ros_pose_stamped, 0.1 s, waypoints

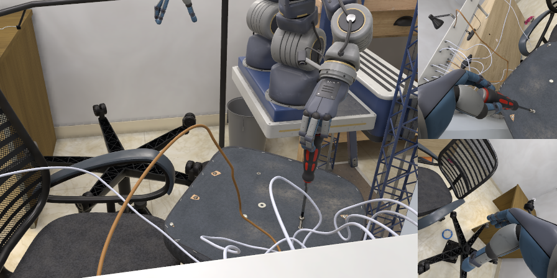R 521 7 951, 0 0 -100, 100 0 0, 81, tips 13 -10 103, 18 89 104, 3 90 105, -11 90 102. L 338 582 874, 3 4 -100, -66 -75 -5, 22, tips 12 -19 105, 20 -52 105, 7 -55 105, -8 -36 47. Camera 651 1224 1289, -16 -84 -51, -98 18 1
right_pose: {position: {x: 0.5208, y: 0.0075, z: 0.9514}, orientation: {x: -0.707, y: -0.707, z: 0.001, w: 0.000}}
right_gripper: {position: 0.0806}
right_thumb: {thumb_x: 0.0125, thumb_y: -0.0103, thumb_z: 0.1033}
right_index: {index_x: 0.0178, index_y: 0.0890, index_z: 0.1043}
right_middle: {middle_x: 0.0033, middle_y: 0.0896, middle_z: 0.1053}
right_ring: {ring_x: -0.0106, ring_y: 0.0899, ring_z: 0.1022}
left_pose: {position: {x: 0.3378, y: 0.5816, z: 0.8737}, orientation: {x: -0.935, y: 0.353, z: -0.005, w: 0.022}}
left_gripper: {position: 0.0216}
left_thumb: {thumb_x: 0.0117, thumb_y: -0.0193, thumb_z: 0.1046}
left_index: {index_x: 0.0196, index_y: -0.0525, index_z: 0.1047}
left_middle: {middle_x: 0.0067, middle_y: -0.0545, middle_z: 0.1052}
left_ring: {ring_x: -0.0083, ring_y: -0.0364, ring_z: 0.0474}

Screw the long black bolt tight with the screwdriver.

right_pose: {position: {x: 0.5209, y: 0.0075, z: 0.9514}, orientation: {x: -0.707, y: -0.707, z: 0.000, w: 0.000}}
left_pose: {position: {x: 0.3385, y: 0.5807, z: 0.8722}, orientation: {x: -0.829, y: 0.558, z: -0.009, w: 0.023}}
left_gripper: {position: 0.0072}
left_thumb: {thumb_x: 0.0156, thumb_y: -0.0423, thumb_z: 0.0976}
left_index: {index_x: 0.0183, index_y: -0.0458, index_z: 0.1028}
left_middle: {middle_x: 0.0047, middle_y: -0.0395, middle_z: 0.0982}
left_ring: {ring_x: -0.0082, ring_y: -0.0356, ring_z: 0.0483}
